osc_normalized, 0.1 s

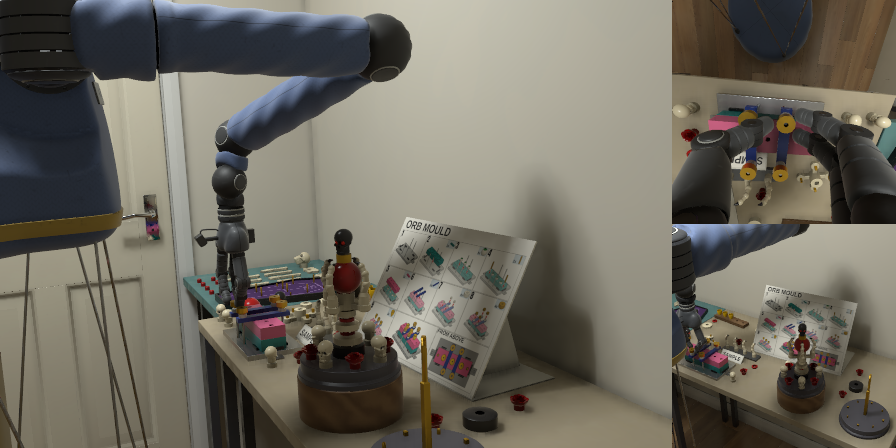R 422 105 108, -1 3 -100, -4 100 3, 25, tips 0 -25 176, 15 23 178, -15 23 178. Base. Camera 53 -1442 505, 37 92 -15, 92 -38 -5

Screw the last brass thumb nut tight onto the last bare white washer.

[0.006, 0.002, -0.003, 0.016, -0.003, 0.282, 0.67, 0.000, 0.000, 0.000, 0.000, 0.000, 0.000, 0.000, 0.000, 0.000, 0.000, 0.000, 0.000]
